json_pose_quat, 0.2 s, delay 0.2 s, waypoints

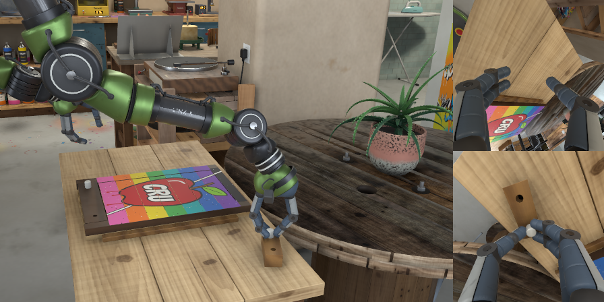R 599 -313 828, 0 0 -100, -85 52 0, 5, tips 0 -11 145, 12 11 147, -12 13 147. L 279 265 893, 47 11 -87, 74 49 46, 57, tips 0 37 146, 12 -36 147, -12 -37 146. Base. Camera 172 -1131 1356, 34 87 -36, 94 -35 3
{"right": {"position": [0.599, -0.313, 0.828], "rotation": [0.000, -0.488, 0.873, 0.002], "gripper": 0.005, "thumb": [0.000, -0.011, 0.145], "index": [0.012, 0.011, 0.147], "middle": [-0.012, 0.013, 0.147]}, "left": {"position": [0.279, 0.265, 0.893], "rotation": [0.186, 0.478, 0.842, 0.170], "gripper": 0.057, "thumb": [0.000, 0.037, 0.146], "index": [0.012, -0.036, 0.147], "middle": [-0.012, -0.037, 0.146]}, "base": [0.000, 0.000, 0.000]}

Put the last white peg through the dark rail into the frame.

{"right": {"position": [0.591, -0.308, 0.864], "rotation": [0.003, -0.490, 0.872, -0.002], "gripper": 0.000, "thumb": [0.000, -0.002, 0.141], "index": [0.012, 0.005, 0.143], "middle": [-0.012, 0.005, 0.144]}, "left": {"thumb": [0.000, 0.037, 0.145]}}
